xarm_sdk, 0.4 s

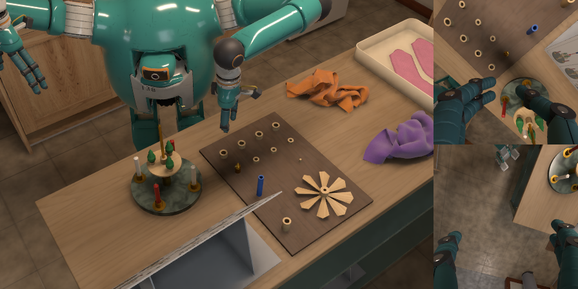R 351 -344 369, 0 0 -100, 64 77 0, 126, tips 0 -75 146, 12 74 147, -12 74 147. L 436 171 232, -6 1 -100, 95 -30 -6, 28, tips 0 23 145, 12 -22 146, -12 -22 147. Base. Camera 1303 39 1115, -66 8 -74, 12 99 0
right.set_servo_cartesian([351.0, -343.6, 369.4, 179.8, -0.1, 140.0])
right.set_gripper_position(850)
right.move_thumb(0.0, -74.9, 145.6)
right.move_index(11.5, 73.6, 146.7)
right.move_middle(-11.5, 73.7, 146.7)
left.set_servo_cartesian([435.6, 171.2, 231.5, -176.5, 0.3, 72.4])
left.set_gripper_position(187)
left.move_thumb(0.0, 22.8, 145.3)
left.move_index(11.5, -22.0, 146.4)
left.move_middle(-11.5, -22.2, 146.6)
base.move(0.0, 0.0, 0.0)

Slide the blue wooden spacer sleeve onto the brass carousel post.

right.set_servo_cartesian([350.7, -343.8, 369.4, 179.8, -0.1, 140.0])
left.set_servo_cartesian([485.3, 233.6, 169.6, -177.0, 0.0, 76.6])
left.set_gripper_position(192)
left.move_thumb(0.0, 22.9, 145.2)
left.move_index(11.5, -22.8, 146.4)
left.move_middle(-11.5, -22.4, 146.5)
